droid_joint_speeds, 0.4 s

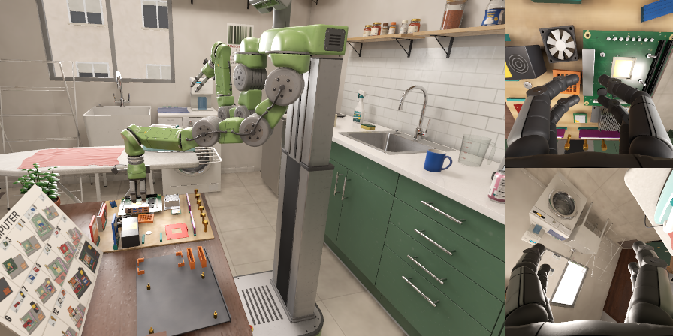R joints 72 0 70 100 105 165 -15, 222 -631 1254, 24 -75 -62, 73 56 -39, 126, tips 18 -74 147, 18 74 147, -18 74 147, -18 -74 147. L joints -31 30 40 17 34 -106 154, 562 -87 837, 0 0 -100, 0 -100 0, 29, tips 18 22 147, 18 -23 147, -18 -23 147, -18 23 147. Torso joints 722. Base. Camera 461 1096 1381, -28 -90 -34, -96 28 4

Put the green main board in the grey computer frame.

[-0.01, -0.01, 0.01, 0.00, -0.01, 0.00, 0.00, 0.00, 0.000, 0.000, 0.000, 0.000, 0.000, 0.000, 0.000, 0.000, 0.000, 0.000, 0.000, 0.000, 0.01, -0.01, -0.06, 0.01, -0.04, 0.08, -0.05, 0.77, 0.000, 0.000, 0.000, 0.000, 0.000, 0.000, 0.000, 0.000, 0.000, 0.000, 0.000, 0.000, 0.000, 0.001, 0.001, 0.001]
